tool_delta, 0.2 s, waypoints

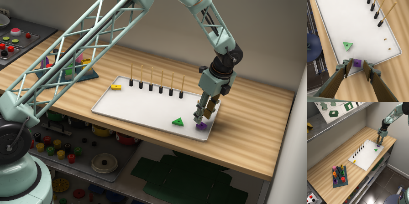R 283 1066 1440, -12 98 14, 75 0 66, 47. Base. Camera 1987, 4 57 82, 100 -7 0

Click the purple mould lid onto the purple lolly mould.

R498500511500500500500 B500500500
